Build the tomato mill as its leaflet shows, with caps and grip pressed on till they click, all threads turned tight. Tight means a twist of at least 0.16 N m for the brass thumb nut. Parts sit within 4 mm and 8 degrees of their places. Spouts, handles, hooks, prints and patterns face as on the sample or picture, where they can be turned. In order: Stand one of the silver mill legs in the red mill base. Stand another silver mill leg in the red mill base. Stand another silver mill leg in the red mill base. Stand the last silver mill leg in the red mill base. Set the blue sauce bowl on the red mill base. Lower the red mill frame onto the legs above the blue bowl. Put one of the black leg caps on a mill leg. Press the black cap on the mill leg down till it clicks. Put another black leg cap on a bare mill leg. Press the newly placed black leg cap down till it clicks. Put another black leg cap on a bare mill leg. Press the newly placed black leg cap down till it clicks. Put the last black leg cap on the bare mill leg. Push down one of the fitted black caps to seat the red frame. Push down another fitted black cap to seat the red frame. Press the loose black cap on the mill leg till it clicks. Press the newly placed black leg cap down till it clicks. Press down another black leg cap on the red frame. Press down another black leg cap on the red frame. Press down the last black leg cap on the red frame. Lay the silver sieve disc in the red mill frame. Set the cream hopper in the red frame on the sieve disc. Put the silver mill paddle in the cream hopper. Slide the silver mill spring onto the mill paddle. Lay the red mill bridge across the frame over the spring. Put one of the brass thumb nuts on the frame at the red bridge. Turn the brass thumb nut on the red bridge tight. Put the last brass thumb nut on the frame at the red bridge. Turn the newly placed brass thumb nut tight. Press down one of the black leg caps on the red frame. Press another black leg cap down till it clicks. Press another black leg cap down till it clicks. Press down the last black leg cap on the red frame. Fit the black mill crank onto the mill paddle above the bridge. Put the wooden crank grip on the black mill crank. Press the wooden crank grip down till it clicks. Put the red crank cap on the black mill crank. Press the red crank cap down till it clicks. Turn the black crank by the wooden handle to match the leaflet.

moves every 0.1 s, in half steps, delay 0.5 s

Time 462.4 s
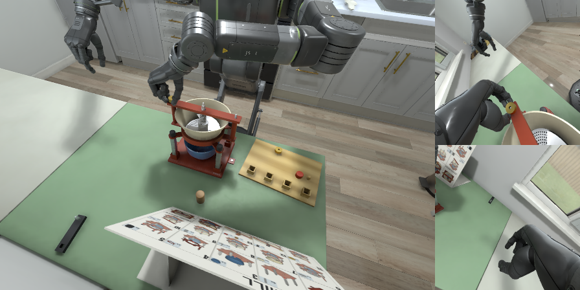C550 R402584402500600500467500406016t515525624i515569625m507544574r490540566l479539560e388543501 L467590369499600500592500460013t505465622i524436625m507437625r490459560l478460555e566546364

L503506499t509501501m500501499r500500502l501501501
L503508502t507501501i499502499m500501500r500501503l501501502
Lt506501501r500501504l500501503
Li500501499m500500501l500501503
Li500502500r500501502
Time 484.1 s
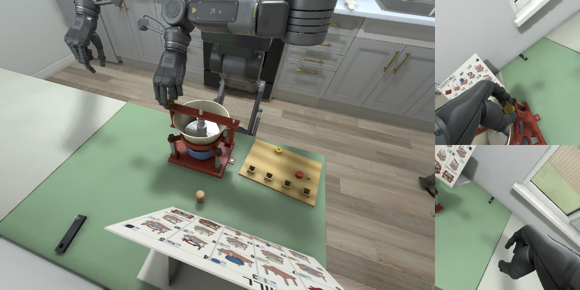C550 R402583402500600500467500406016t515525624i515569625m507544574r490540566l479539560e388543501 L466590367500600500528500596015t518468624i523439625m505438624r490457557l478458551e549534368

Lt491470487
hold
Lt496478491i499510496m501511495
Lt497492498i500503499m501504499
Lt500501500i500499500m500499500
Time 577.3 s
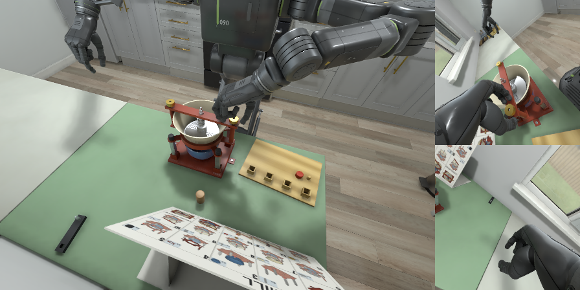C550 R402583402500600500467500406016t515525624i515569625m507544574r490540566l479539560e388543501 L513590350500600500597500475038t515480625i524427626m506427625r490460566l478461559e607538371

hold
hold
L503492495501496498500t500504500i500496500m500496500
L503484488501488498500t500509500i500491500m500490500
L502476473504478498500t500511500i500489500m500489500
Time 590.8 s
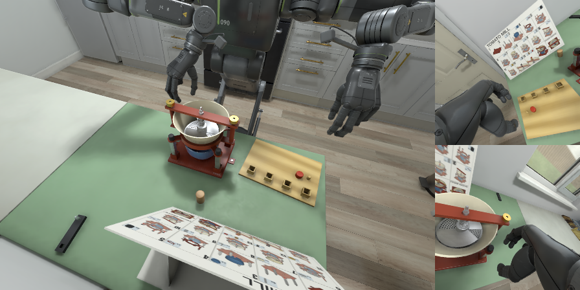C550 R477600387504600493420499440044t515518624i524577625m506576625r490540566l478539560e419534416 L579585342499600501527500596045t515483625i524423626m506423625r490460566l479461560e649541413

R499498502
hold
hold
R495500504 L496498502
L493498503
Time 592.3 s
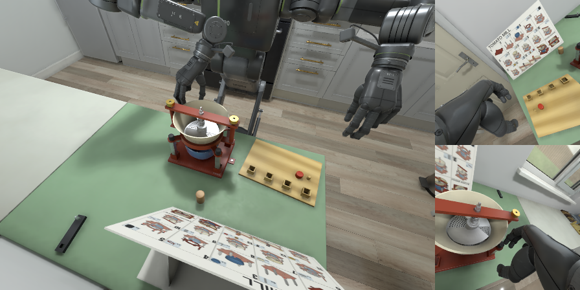C550 R481604386505600493417500444045t515517624i524577625m506576625r490540566l478539560e425532412 L585583339500600500533500595045t515483625i524423626m506423625r490460566l479461560e650543416

R498520503503500499500
R498524503
R498526503
hold
Ri500501502
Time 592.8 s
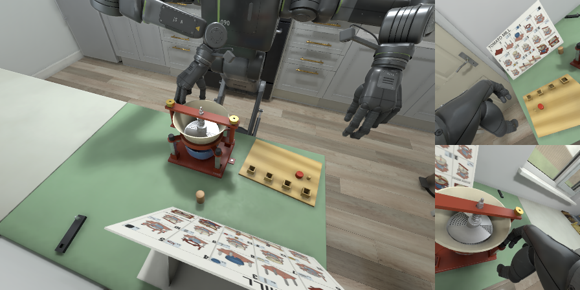C550 R481607385504600492418499443044t515517624i524577625m506576625r490540566l478539560e426534411 L585583339500600500533500595045t515483625i524423626m506423625r490460566l479461560e650543416

hold
hold
R498518503
R498510503
R499500502i501501502
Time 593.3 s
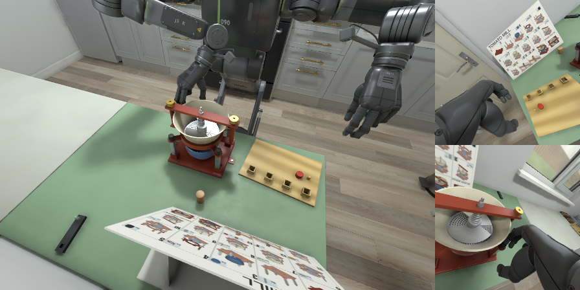C550 R481608385502599490418496443044t515517624i524576624m506576625r490540566l478539560e427535411 L585583339500600500533500595045t515483625i524423626m506423625r490460566l479461560e650543416

R497490501
R496482502e494482506
R496476502
R498480503i499500499
hold
Ri499500499
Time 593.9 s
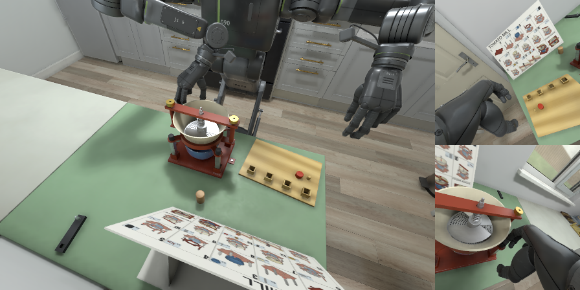C550 R481607386503600492418498443045t515517624i524577626m506576625r490540566l478539560e427535411 L585583339500600500533500595045t515483625i524423626m506423625r490460566l479461560e650543416

Ri500500499
R499500502
hold
hold
R499500502
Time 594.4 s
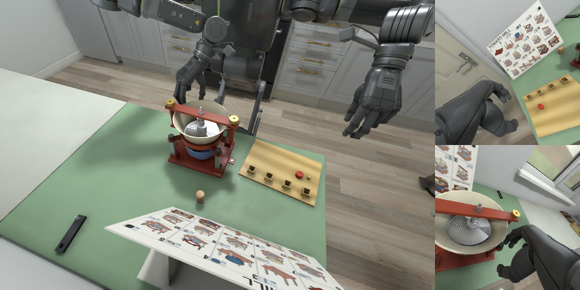C550 R481604386504600493418500443045t515517624i523577626m506576625r490540566l478539560e426532412 L585583339500600500533500595045t515483625i524423626m506423625r490460566l479461560e650543416

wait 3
R499490506500494500500t500494500i500506500m500506500
R497476510500488500500t500493500i500507500m500508500
R495456516499478497500
R490442520499470497500
R488434521501462498500
R485436514501460498500
R481444500501458498500e444462562
R478452489501460498500e447476561
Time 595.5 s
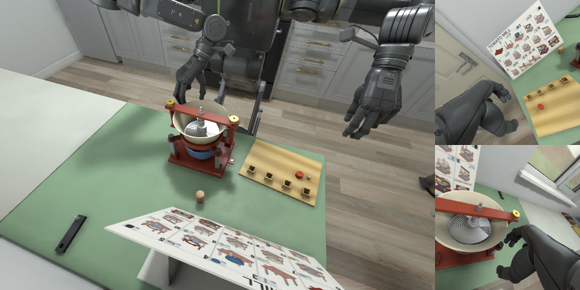C550 R481602387504600493420500440053t515513624i524581625m506581625r490540566l478539560e425531413 L585583339500600500533500595045t515483625i524423626m506423625r490460566l479461560e650543416

R473462475503458499500e447492561
R469472463504458498500e448508560
R464482448501458498500e454514554
R462490440501460498500e463520543
R460496434501460498500e473518533
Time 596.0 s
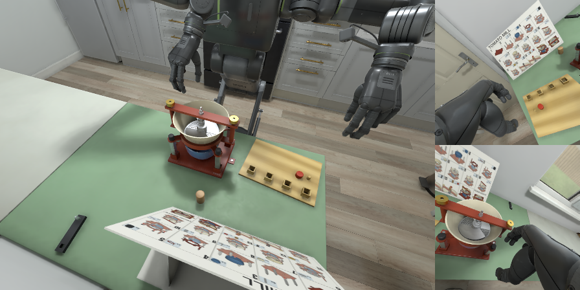C550 R478588390508600496441501419059t515510624i524584625m506584625r490540566l478539560e413522424 L585583339500600500533500595045t515483625i524423626m506423625r490460566l479461560e650543416

R458500430501458498500
R460502431500458500500
R462506435500458500500
R467516443503458499500
R472524450503458499500
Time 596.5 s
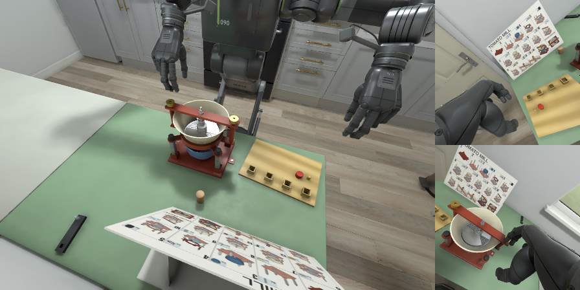C550 R471582380510600501472504404059t515510624i524584625m506584625r490540566l478539560e402523438 L585583339500600500533500595045t515483625i524423626m506423625r490460566l479461560e650543416

R479538464500458500500
R486552477500458500500
R492568490500460500500e503534488
R498572496500464500500e502538489
R499562502500474500500e504530489
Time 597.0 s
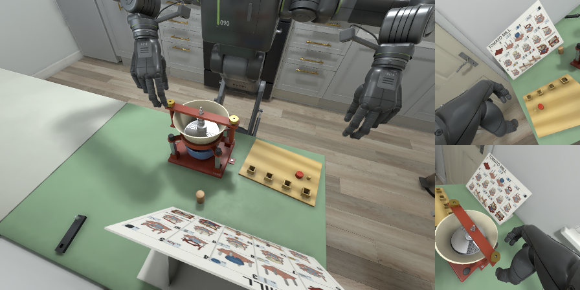C550 R462584364510599506506506400059t515510624i524584625m506584625r490540566l478539560e399528440 L585583339500600500533500595045t515483625i524423626m506423625r490460566l479461560e650544416

R501548503500486500500e501528494
R501524503
hold
hold
R499498502500500500500
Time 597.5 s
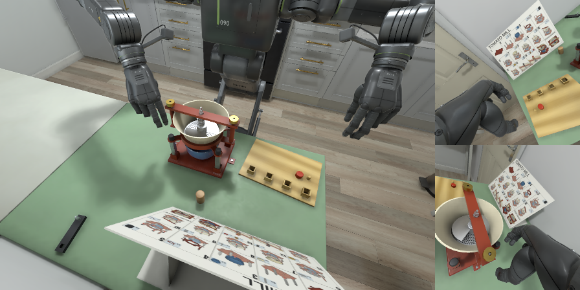C550 R459597358507599510538507408059t515510624i524584625m506584625r490540566l478539560e399536437 L585583339500600500533500595045t515483625i524423626m506423625r490460566l479461560e650544416

hold
hold
R499508502
R499516502
R499522502
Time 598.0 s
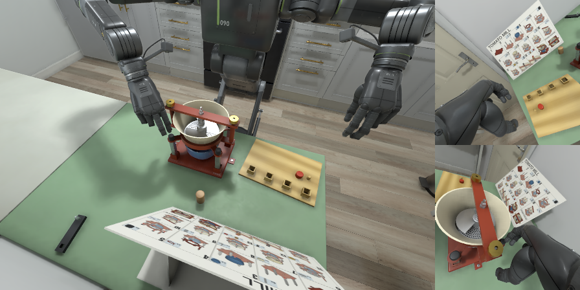C550 R460603358506599511544507411059t515510624i524584625m506584625r490540566l478539560e399540437 L585583339500600500533500595045t515483625i524423626m506423625r490460566l479461560e650544416

R499518502
R498516503
R497518505
R497524505i500502501
R497528505
R496528507i500503501
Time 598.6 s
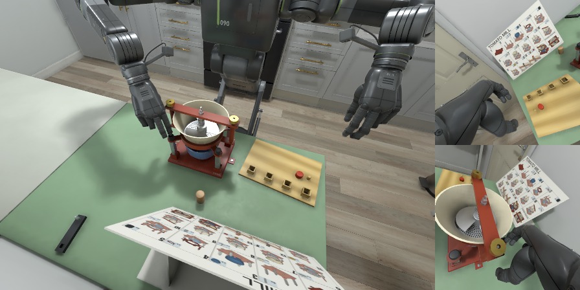C550 R460606358506599511544507411059t515510624i524583625m506584625r490540566l478539560e400541436 L585583339500600500533500595045t515483625i524423626m506423625r490460566l479461560e650544416

hold
Ri501505501
hold
Ri501505501
R496524507i501505501
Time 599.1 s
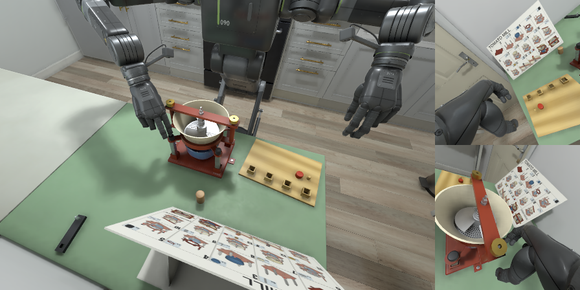C550 R460607358508599508544504410058t515510624i523582625m506584625r490540566l478539560e399542437 L585583339500600500533500595045t515483625i524423626m506423625r490460566l479461560e650544416

R497516505i500505501
R497506505i500505501
R498496503
R497486501
R497478501
R497476501i500498499
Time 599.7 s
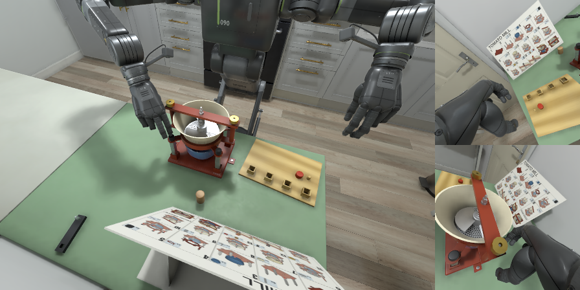C550 R460607358508599507544503410059t515510624i524584625m506584625r490540566l478539560e399543437 L585583339500600500533500595045t515483625i524423626m506423625r490460566l479461560e650544416

Ri500497499
Ri500497499
hold
hold
R497498501
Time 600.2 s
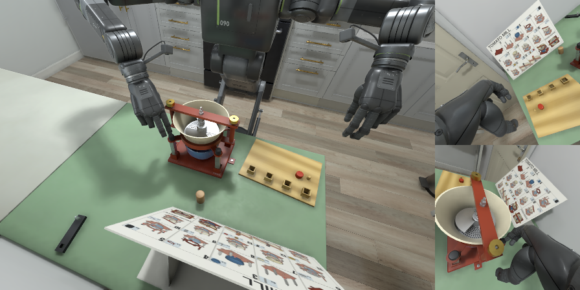C550 R460604358506599511544507411061t515510624i524588626m506584625r490540566l478539560e399541437 L585583339500600500533500595045t515483625i524423626m506423625r490460566l479461560e650544416

R497496501 L499496502
R499496502e497504501 Le499514497
Re496510500 Le499528495
Re493520500 L499496502e498540492
Re491522499 Le498540492
Re491526499 Le497542489
Re489528498 L498496503e496544488
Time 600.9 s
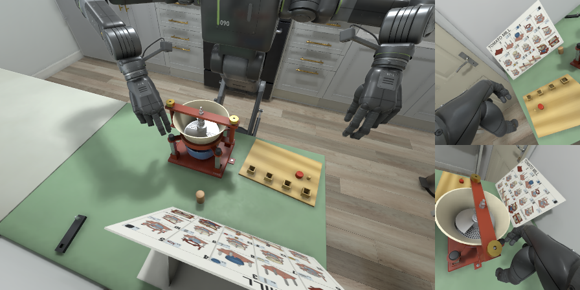C550 R459603358506599511544507411060t515510624i524584625m506584625r490540566l478539560e399540437 L585583339500600500533500595045t515483625i524423626m506423625r490460566l479461560e650544416

Re490530497 Le495546485
Re490528497 L498498503e495542485
Re492526498 Le495536485
R499498502e493522496 Le496530488
R499500502e495518497 L499498502e497522489
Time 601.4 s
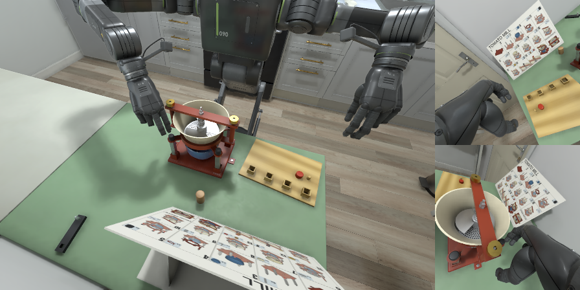C550 R460603358506599511544507410060t515510624i524584625m506584625r490540566l478539560e398545436 L585583339500600500533500595045t515483625i524423626m506423625r490460566l479461560e650552414

Le498516492
hold
hold
hold
hold
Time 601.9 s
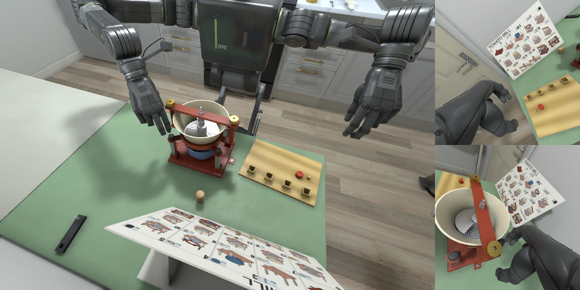C550 R460603358506599511544507410060t515510624i524584625m506584625r490540566l478539560e396551435 L585583339500600500533500595045t515483625i524423626m506423625r490460566l479461560e649562411

hold
R497500501t500501500i500499500m500499500
R489504491498502499500t500507500i500494500m500494500
R477508479494506499500t500512500i500488500m500488500
R459516456489514498500t500512500i500488500m500488500
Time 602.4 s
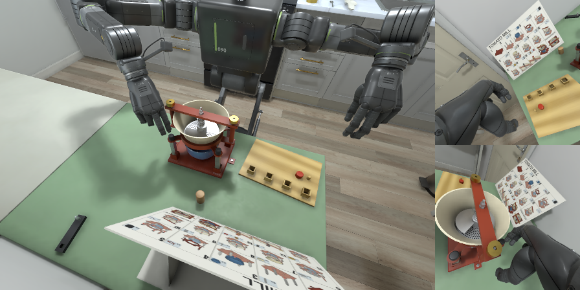C550 R460603358506599511544507411060t515510624i524584625m506584625r490540566l478539560e395553435 L585583339500600500533500595045t515483625i524423626m506423625r490460566l479461560e648564410

R443522440487520499500t500510500i500488500m500488500
R432528427485524498500t500509500i500490500m500495500e502516492
R426532421484526500500t500507500i500495500m500495500
R426530418484528500500t500502500i500496500m500496500
R426532418483528501500t500503500
R424532417483530501500t500503499i500497499m500498499
